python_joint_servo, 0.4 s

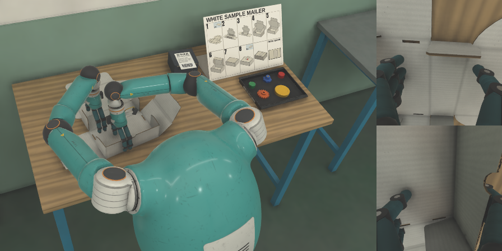R joints 89 25 -71 80 -93 91 72, 443 24 830, -19 1 -98, -98 0 19, 94, tips 0 -56 146, 12 55 147, -12 55 147. L joints 89 30 -63 62 -104 90 49, 582 71 845, -1 0 -100, 100 1 -1, 115, tips 0 66 146, 12 -66 146, -12 -65 147. Torso joints 451. Base. Camera -516 472 2123, 52 -42 -75, -54 -83 10
right.servo_j([1.558, 0.437, -1.231, 1.388, -1.631, 1.583, 1.253])
right.gripper.move(0.094)
right.move_thumb(0.000, -0.056, 0.146)
right.move_index(0.012, 0.055, 0.147)
right.move_middle(-0.012, 0.055, 0.147)
left.servo_j([1.548, 0.516, -1.095, 1.087, -1.822, 1.574, 0.861])
left.gripper.move(0.115)
left.move_thumb(0.000, 0.066, 0.146)
left.move_index(0.012, -0.066, 0.146)
left.move_middle(-0.012, -0.065, 0.147)
torso.move(0.451)
base.move(0.000, 0.000, 0.000)

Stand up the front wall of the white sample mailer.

right.servo_j([1.551, 0.423, -1.234, 1.352, -1.620, 1.586, 1.227])
right.gripper.move(0.101)
right.move_thumb(0.000, -0.063, 0.145)
right.move_middle(-0.012, 0.054, 0.147)
left.servo_j([1.537, 0.537, -1.047, 1.065, -1.767, 1.571, 0.859])
left.gripper.move(0.097)
left.move_thumb(0.000, 0.055, 0.146)
left.move_index(0.012, -0.055, 0.146)
left.move_middle(-0.012, -0.056, 0.147)
